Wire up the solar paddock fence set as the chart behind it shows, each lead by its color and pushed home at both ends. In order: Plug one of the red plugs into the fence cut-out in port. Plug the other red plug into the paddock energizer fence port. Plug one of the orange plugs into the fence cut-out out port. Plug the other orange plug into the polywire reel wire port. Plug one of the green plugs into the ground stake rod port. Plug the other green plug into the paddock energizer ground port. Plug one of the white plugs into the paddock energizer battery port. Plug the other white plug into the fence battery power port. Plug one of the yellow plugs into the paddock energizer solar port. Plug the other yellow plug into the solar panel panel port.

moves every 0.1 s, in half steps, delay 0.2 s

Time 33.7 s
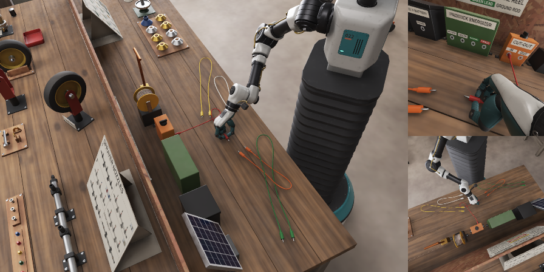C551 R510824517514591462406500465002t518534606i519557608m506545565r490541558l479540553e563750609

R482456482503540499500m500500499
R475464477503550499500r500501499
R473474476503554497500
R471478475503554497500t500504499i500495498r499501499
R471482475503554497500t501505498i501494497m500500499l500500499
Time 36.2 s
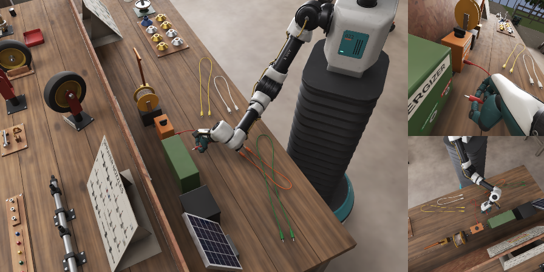C551 R478817496469593482469508595002t518534606i518557608m507545563r490543556l478542551e559767536

Rr500500501
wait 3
R503496503
R503494503
hold
hold
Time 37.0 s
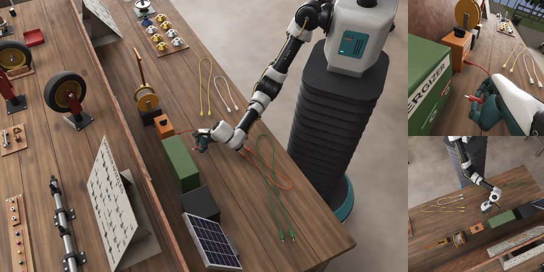C551 R479817496469593482469508595002t518534606i518557608m507545564r490543557l478542552e559767537

hold
R488498493498498504500
R472498484497496507500
R463498480497496507500
R464496483
R471496486l501500500
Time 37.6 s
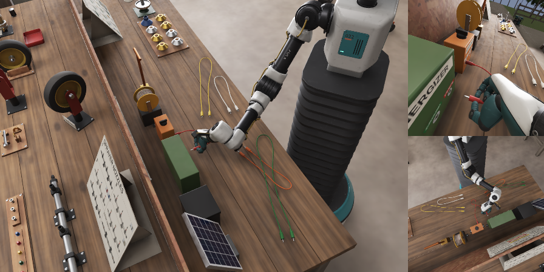C551 R475817494467592480467508594002t518534606i518557608m507545564r490543557l478542552e557765534

R480494490499500502500
R487496495
R489494495
R494496498
hold
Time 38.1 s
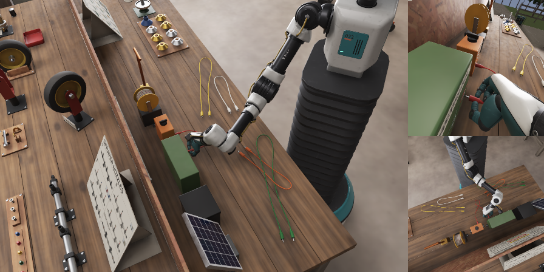C551 R468817491466592480467508594002t518534606i518557608m507545564r490543557l478542552e554762529

R500496500t501504498i501496498
Rt501505497i501495497m500500499r500500499
Rt501506497i501494497l500500499
Rt501506497
Rt501507497i501493496
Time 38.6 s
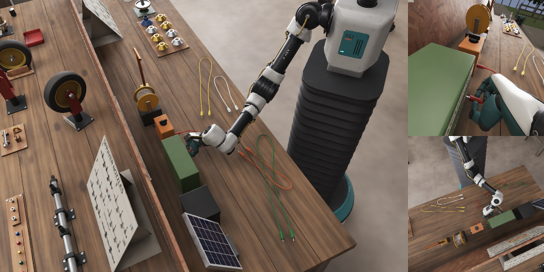C551 R468817491466592480467508594002t518534606i519557608m507545564r490543557l478542552e553761529

Rt502513494i503488493
R502496501t503519489i504483488
R500496500
R496496498t503520488i504482488
R493494495
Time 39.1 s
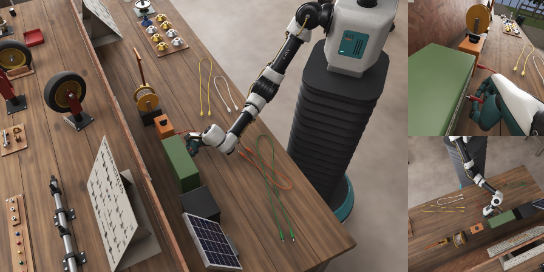C551 R468817491466592480467508594001t518535606i519557607m507545563r490543556l478542551e553761529

R492492492
R489492491
R488494488
R486494488
R486492488
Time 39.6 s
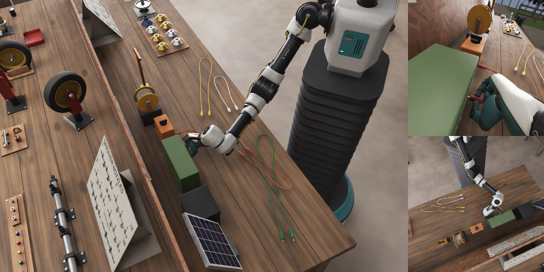C551 R466817490466592480467508594000t517536605i518557608m507545563r490543556l478542551e552759526

R484492487
R484492487
R488492486
hold
hold
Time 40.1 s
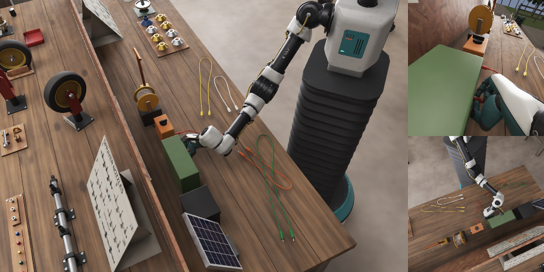C551 R465817489466592480467508594000t516536605i518557608m507545563r490543556l478542551e551758524

R495492491
R500494496
R504494500
R508494501t502514492i503485491
R508494501t500505497i501494497
Rt499499500i500501500
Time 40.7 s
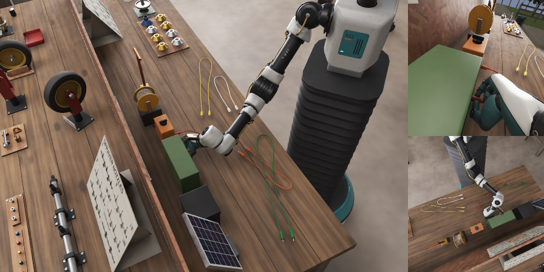C551 R465817489466592480467508594000t517536606i519557608m507545563r490543556l478542551e552759526

Rt499497501i499503500
Rt499495501i499505500
Rt500493500i499507499m500499505r500499502l500500503
Rt501496499i499506499m500498507r500498506l500499503
Rt501499500i500503500m500498508r500498506l501498506
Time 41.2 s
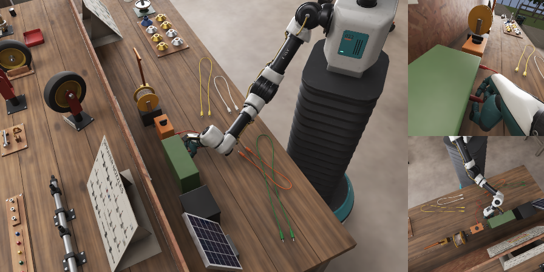C551 R466817489466592480467508594008t516530607i518563608m507544564r490543557l478542551e552760526

Rm500500506r500499503
Ri500499500m500501504r500500502l500500503
Ri500499500r500500502l500500502
Rl500500502
Rm500500501r500500502
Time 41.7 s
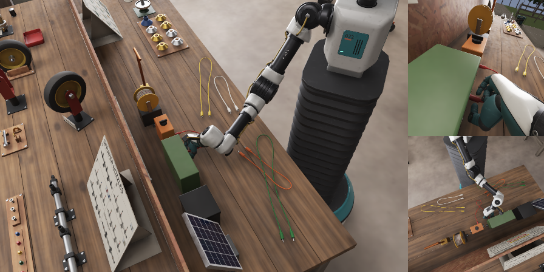C551 R466817489466592480467508594010t517529607i518565608m507544573r490541564l478540558e552760526

Rr500500502
R504492502l500499501
R507482503
R513468505t500499500
R521456511
R530452517504492495500
R534460527509480484500
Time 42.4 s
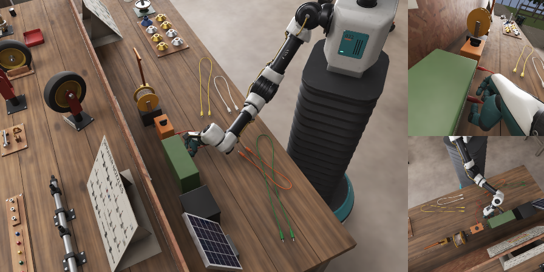C551 R468812490466592480467508594010t517529607i518565608m507543574r490541566l478539560e553761530

R536470534513468473500
R532480537518460466500
R531488535519456465500
R529492534517454464500
R529496534515452465500
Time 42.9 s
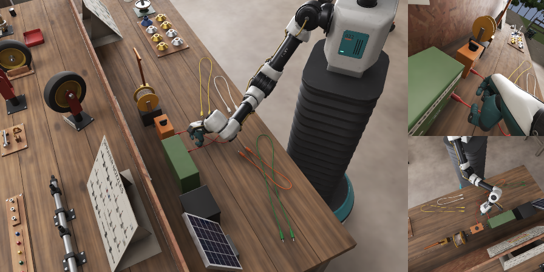C551 R477806498491598485445508583011t517529607i518565608m507543574r490541566l478539560e552764541

R527496533515452465500
R527498533514450467500
R528498531512450466500
R528502531511450468500
R526500530509450467500
